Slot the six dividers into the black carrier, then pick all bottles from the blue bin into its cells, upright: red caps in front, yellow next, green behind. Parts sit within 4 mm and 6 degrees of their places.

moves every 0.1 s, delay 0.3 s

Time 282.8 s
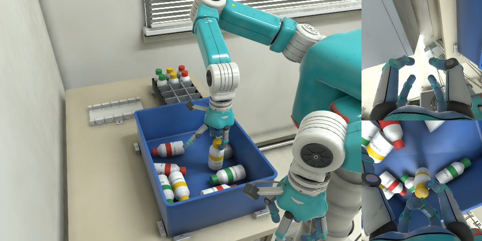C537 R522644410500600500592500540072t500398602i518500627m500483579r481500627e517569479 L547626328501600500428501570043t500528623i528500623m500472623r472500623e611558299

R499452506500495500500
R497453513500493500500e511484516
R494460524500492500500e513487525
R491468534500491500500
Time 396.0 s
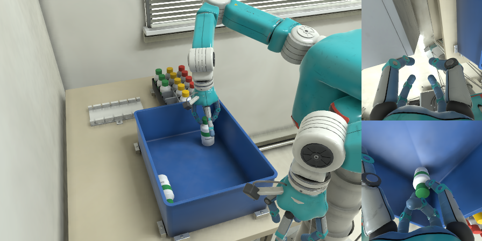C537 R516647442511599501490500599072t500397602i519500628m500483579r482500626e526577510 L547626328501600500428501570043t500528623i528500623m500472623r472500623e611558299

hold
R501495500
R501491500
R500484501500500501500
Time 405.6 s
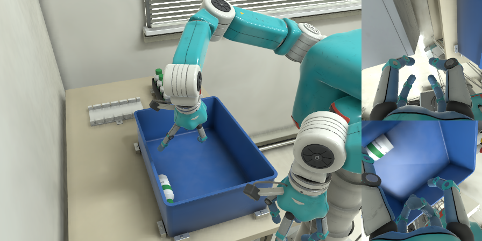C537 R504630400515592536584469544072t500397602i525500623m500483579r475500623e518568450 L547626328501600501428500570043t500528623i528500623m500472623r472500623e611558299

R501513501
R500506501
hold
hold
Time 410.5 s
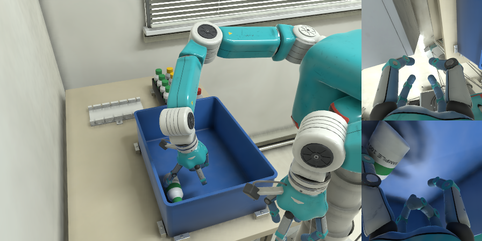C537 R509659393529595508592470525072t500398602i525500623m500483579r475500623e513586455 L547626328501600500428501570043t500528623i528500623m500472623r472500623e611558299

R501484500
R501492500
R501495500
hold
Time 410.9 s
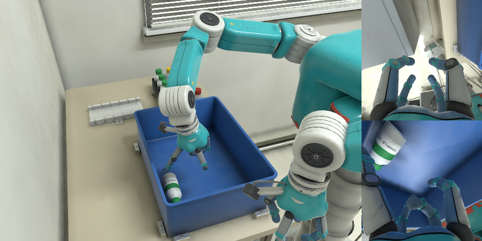C537 R509645393529595508592469525072t500398602i525500623m500483579r475500623e514579457 L547625328501600500428501570043t500528623i528500623m500472623r472500623e611558299

hold
hold
Rt500526519
Rt500528519
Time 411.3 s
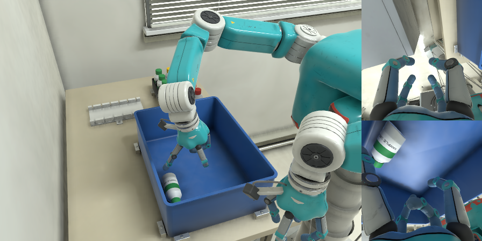C537 R509643393530595508592469525072t500398603i525500623m500483579r475500623e514578457 L547626328501600500428501570043t500528623i528500623m500472623r472500623e611558299

Rt500533520
Rt500536511
Rt500532506
Rt500524502
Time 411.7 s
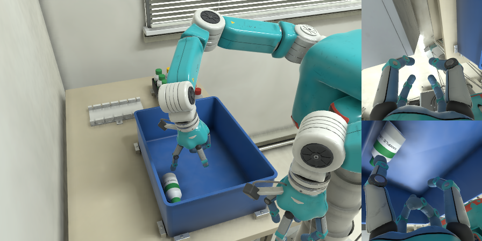C537 R509643393530595508592469525049t500420619i525500623m500483579r475500623e514578457 L547626328501600500428501570043t500528623i528500623m500472623r472500623e611558299

Rt500518498
Rt500515496
Rt500511496
hold
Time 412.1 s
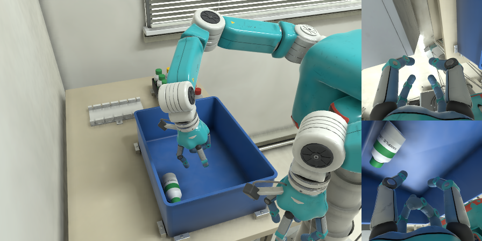C537 R509643393530595508592469525014t500455627i525500623m500483579r475500623e514578457 L547626328501600500428501570043t500528623i528500623m500472623r472500623e611558299

hold
hold
R499501500497494503500
R498503500494486507500
R497505499492479510500
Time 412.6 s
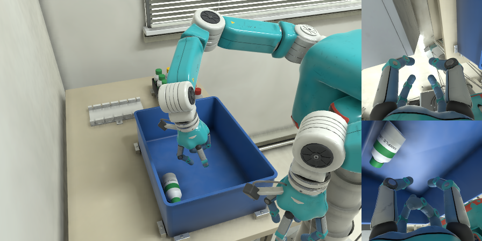C537 R509643393530595508592469525001t500468623i525500623m500483579r475500623e514578457 L547626328501600500428501570043t500528623i528500623m500472623r472500623e611558299

R497505499491475512500
R497506499492473513500e500495507
R496507499494473513500e501494506
R496507498495473514500
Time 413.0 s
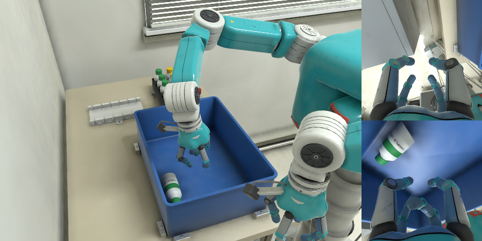C537 R508645393520598506588479543001t500468623i525500623m500483579r475500623e514578459 L547626328501600500428501570043t500528623i528500623m500472623r472500623e611558299

R496508499496473514500
R496506499498473514500
R497507499499474515500
R497507498501474516500
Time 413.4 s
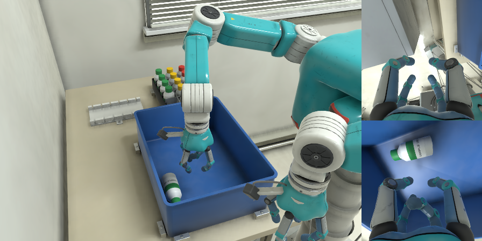C537 R505649392499600500565500576001t500468623i525500623m500483579r475500623e514576461 L547626328501600500428501570043t500528623i528500623m500472623r472500623e611558299

R496507499502474516500
R496507499504474516500
R496507499505475516500
R497507498505477515500
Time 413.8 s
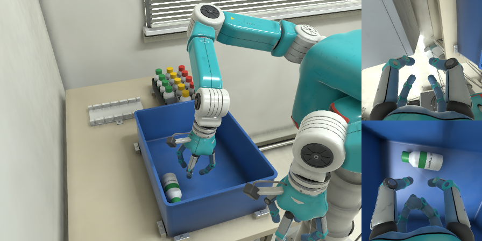C537 R503652391478597495528511595001t500468623i525500623m500483579r475500623e514576462 L547625328501600500428501570043t500528623i528500623m500472623r472500623e611558299

R497506499505481513500
R498503500504487509500
R499501500503493506500e501497495
R501500500501496503500
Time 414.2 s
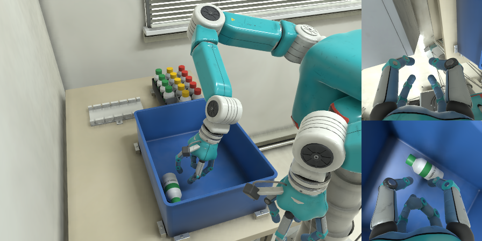C537 R500656390459591490489506599001t500468623i525500623m500483579r475500623e514576461 L547626328501600500428501570043t500528623i528500623m500472623r472500623e611558299

R501499500
R500499501500500500500
hold
hold
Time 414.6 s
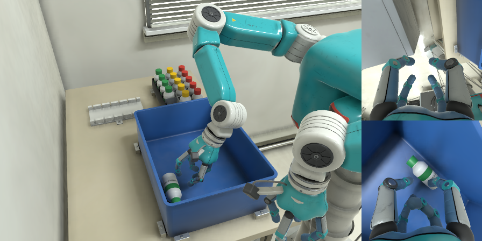C537 R499657390452587487475500597001t500468623i525500623m500483579r475500623e514575459 L547625328501600500428501570043t500528623i528500623m500472623r472500623e611558299

R499502492
R495505483
R492509475
R490511472
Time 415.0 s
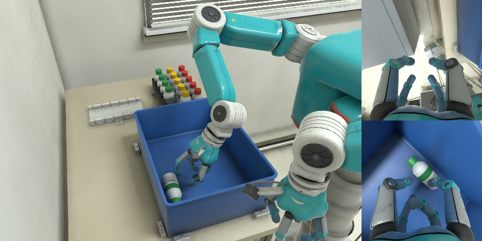C537 R499657390452587487475500597001t500468623i525500623m500483579r475500623e514575459 L547626328501600500428501570043t500528623i528500623m500472623r472500623e611558299

R490514478
R490515487
R491514494
R494511497
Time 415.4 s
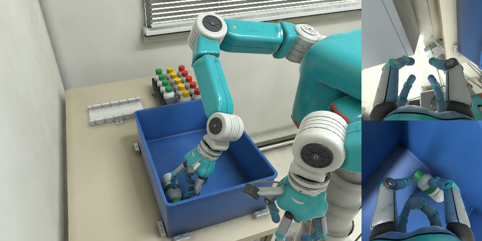C537 R496661380452587488475500597001t500468623i525500623m500483579r475500623e515580450 L547626328501600500428501570043t500528623i528500623m500472623r472500623e611558299

R497505499
hold
R501499501
hold
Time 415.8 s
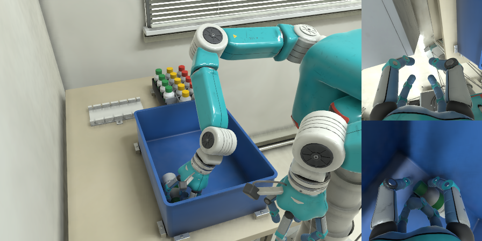C537 R492668376452587488475500597001t500468623i525500623m500483579r475500623e515586446 L547626328501600500428501570043t500528623i528500623m500472623r472500623e611558299

Ri495500501r506500501
Rr505500501
Ri495500501r505500501
Ri495500501r505500501
Ri495500501r505500501
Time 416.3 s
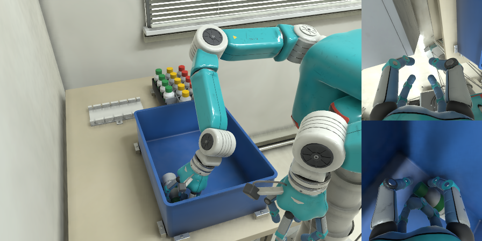C537 R491668376452587487475500597001t500468623i525500623m500483579r475500624e515586446 L547626328501600500428501570043t500528623i528500623m500472623r472500623e611558299

Ri495500500r506500500
Ri494500500r507500499
Ri493500499r509500498
hold
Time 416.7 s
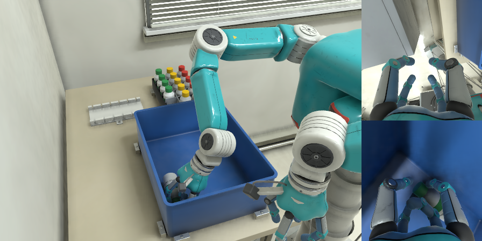C537 R492668376452587487475500597001t500469623i520500625m500483579r480500626e515586446 L547626328501600500428501570043t500528623i528500623m500472623r472500623e611558299

Ri492500498
Rr507500497
Ri491500497
hold
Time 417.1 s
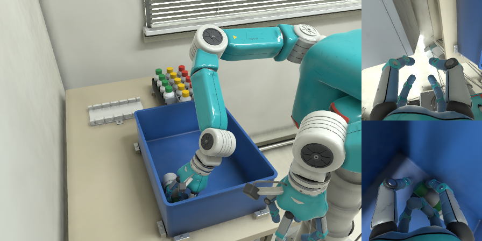C537 R492668376452587487475500597001t500469623i520500627m500483579r482500626e515586446 L547626328501600500428501570043t500528623i528500623m500472623r472500623e611558299

R501498501
R503490502500502499500
R505481503501505498500
R507474503501507495500
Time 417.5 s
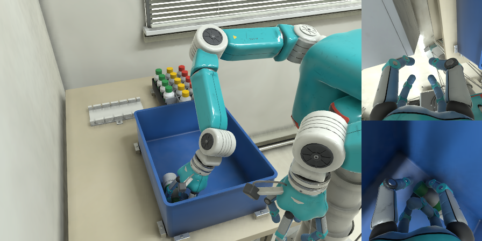C537 R491668376452587487475500597001t500469623i520500627m500483579r483500626e515586446 L547626328501600500428501570043t500528623i528500623m500472623r472500623e611558299

R506472505501508493500
R503474506501508492500
R501477506501508490500
R499482506501508490500
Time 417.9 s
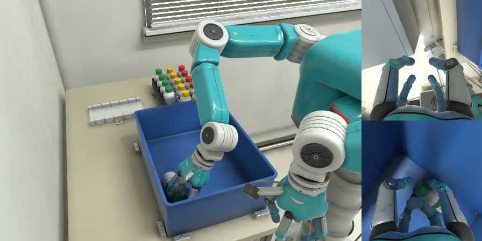C537 R493662377454589491481500598001t500469623i519500627m500483579r482500626e515582447 L547626328501600500428501570043t500528623i528500623m500472623r472500623e611558299

R498486505501508490500
R497490504501507491500
R497492505501505491500
R497493505500504491500
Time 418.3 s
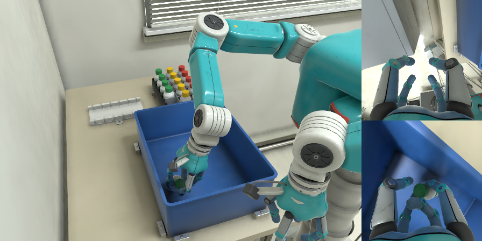C537 R494653380466594497493501600001t500469623i519500627m500483579r482500626e515578450 L547626328501600500428501570043t500528623i528500623m500472623r472500623e611558299

R497492505500504492500
R497490506500503495500
R498487505500501498500e501492504
R499490503
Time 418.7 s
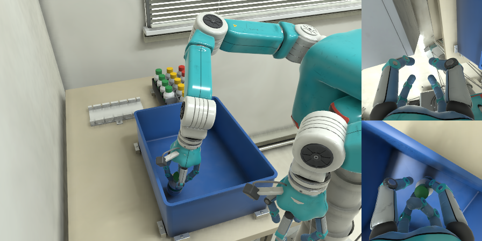C537 R493650382480598500502500600001t500469623i519500627m500483579r482500626e515579451 L547626328501600500428501570043t500528623i528500623m500472623r472500623e611558299

hold
hold
hold
R501494501
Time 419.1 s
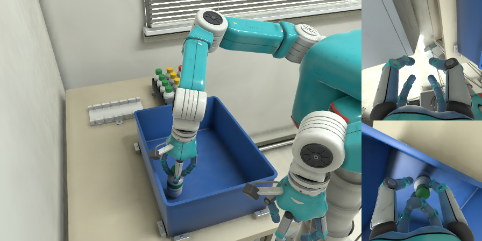C537 R492647383485599501504500600001t500469623i519500627m500483579r482500626e515577452 L547626328501600500428501570043t500528623i528500623m500472623r472500623e611558299

R501489501
R501481500
R501473500
R501463501500501499500
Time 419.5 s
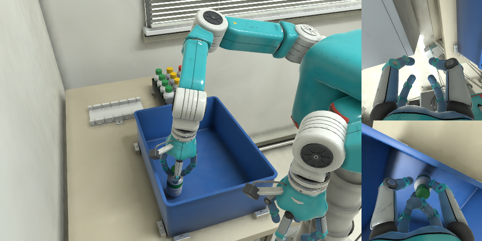C537 R492646384484599501504500600001t500469623i519500627m500483579r482500626e515577452 L547626328501600500428501570043t500528623i528500623m500472623r472500623e611558299

R501455503500502499500
R501451509500504499500
R500452517499505498500
R499461529499506498500
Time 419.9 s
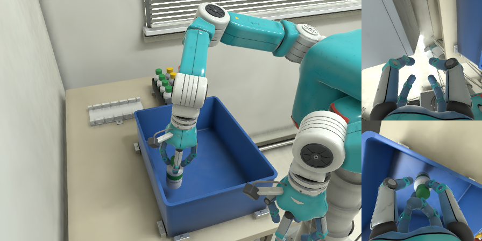C537 R492635383485599501505500600001t500469623i519500627m500483579r482500626e516572453 L547626328501600500428501570043t500528623i528500623m500472623r472500623e611558299

R498470540499507498500
R498482550499507498500
R498490557500506498500e505494552
R498496562500506497500e508497555
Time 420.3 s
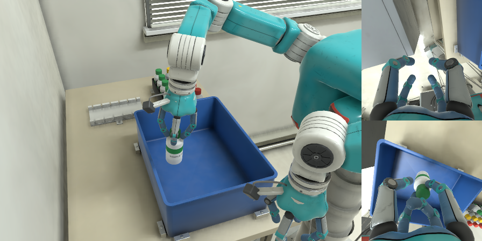C537 R491617391487599500512501599001t500469623i519500627m500483579r482500626e518564460 L547626328501600501428501570043t500528623i528500623m500472623r472500623e611558299

R498499563500507497500
R497501563500507497500
R497500562500506498500
R498499562500506498500
